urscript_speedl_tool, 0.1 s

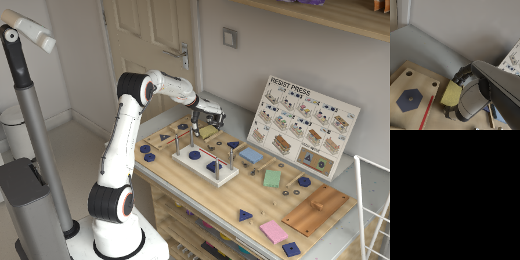R -10 1155 1714, 0 100 0, 84 0 54, 78, tips 21 17 177, 34 117 178, 9 117 178, -14 58 85, -30 58 76. Base. Camera 1185, -3 56 83, 100 5 0

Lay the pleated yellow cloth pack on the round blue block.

speedl(in_tool([-0.005, -0.004, -0.007, 0.00, 0.00, 0.00]), a=5)
rq_move(138)
set_thumb([0.000, -0.021, 0.010])
set_index([0.000, 0.000, 0.000])
set_middle([0.007, 0.010, 0.001])
set_ring([-0.009, 0.005, -0.012])
set_little([-0.003, 0.005, -0.010])
set_base([0.000, 0.000, 0.00])
